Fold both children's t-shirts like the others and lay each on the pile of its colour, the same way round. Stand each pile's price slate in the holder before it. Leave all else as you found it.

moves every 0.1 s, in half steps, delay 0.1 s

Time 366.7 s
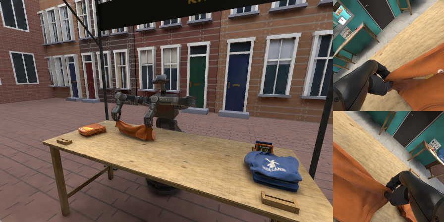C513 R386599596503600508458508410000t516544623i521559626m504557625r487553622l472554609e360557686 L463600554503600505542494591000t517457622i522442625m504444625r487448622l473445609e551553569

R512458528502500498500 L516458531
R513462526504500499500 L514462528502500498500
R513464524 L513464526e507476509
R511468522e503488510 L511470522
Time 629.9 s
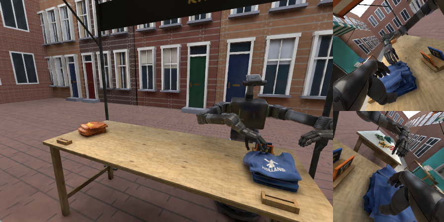C513 R638611466521597486580474446067t515506625i521588626m504588625r488589621l473587610e574586553 L691595439459590515585543471060t515491624i521416625m504416625r488415622l472413610e760579490

R502510500
R502510502
R502510502e500500500
R500508502
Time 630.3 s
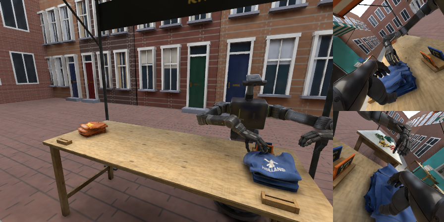C513 R639614466522597486580474446067t515506625i521588626m504588625r488589621l473587610e575587553 L691595439459590515585543471060t515490624i521416625m504416625r488415622l472413610e760579490

R500508502
R500510502
R500510502
R500510502
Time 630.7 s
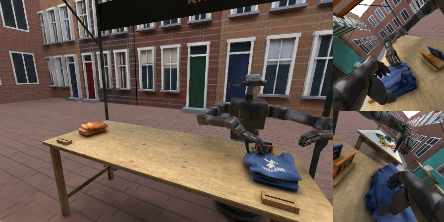C513 R639616466521597486580474446067t515506625i521588626m504588625r488589621l473587610e575587553 L691595439459590515585543471060t515490624i521416625m504416625r488415622l472413610e760579490

R500508502
Rt500499500
R500498502
hold
